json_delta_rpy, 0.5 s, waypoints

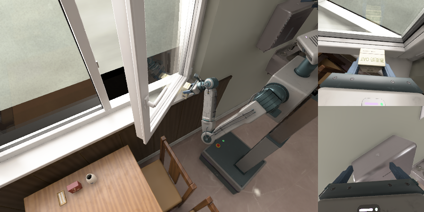R 323 -463 1557, 85 -29 -44, -45 -82 -34, 110. L 516 373 1119, 67 25 -70, 36 -93 1, 57. Camera -18 1076 2074, 46 -38 -80, -62 -78 2

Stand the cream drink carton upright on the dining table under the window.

{"right": {"position": {"x": 0.3, "y": -2.0, "z": -0.7}, "rotation": {"roll": 0.1, "pitch": -0.1, "yaw": 0.0}}, "left": {"position": {"x": -36.5, "y": 64.2, "z": -3.2}, "rotation": {"roll": 0.2, "pitch": 2.7, "yaw": 11.4}, "grip": 0.50}}
